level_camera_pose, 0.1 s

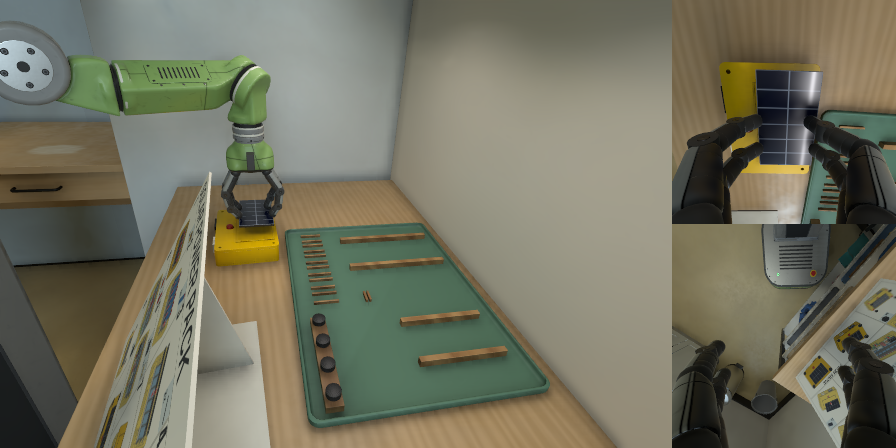R -385 179 95, 0 100 0, 63 0 78, 126, tips 18 -74 147, 18 74 147, -18 74 147, -18 -74 147. L -160 357 695, 0 100 -1, 97 0 23, 45, tips 18 29 146, 18 -32 146, -18 -32 146, -18 38 147. Base. Camera 1237, 2 49 87, 100 -5 0
R404545274500600500563500578126t500500500i500500500m500500500r500500500 L460589424500600499597500523045t500500500i500500500m500500500r500500500 B500500500

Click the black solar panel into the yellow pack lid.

L460590422501600500597499524030i500507499m500507499r500488498
